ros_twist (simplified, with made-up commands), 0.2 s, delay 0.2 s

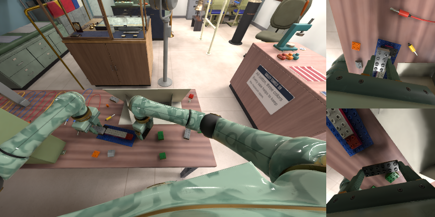R 412 11 70, 0 0 -100, 76 -64 0, 95. L 462 259 98, 0 0 -100, 91 -42 0, 30. Base. Camera 124 -17 613, 60 -14 -79, -23 -97 0

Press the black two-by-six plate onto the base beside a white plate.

right_twist: {linear: {x: 0.015, y: 0.164, z: -0.026}, angular: {x: 0.00, y: 0.01, z: 0.39}}
right_gripper: {position: 0.085}
left_twist: {linear: {x: 0.000, y: 0.000, z: 0.000}, angular: {x: 0.00, y: 0.00, z: 0.00}}
left_gripper: {position: 0.020}
cmd_vel: {linear: {x: 0.000, y: 0.000}, angular: {z: 0.00}}
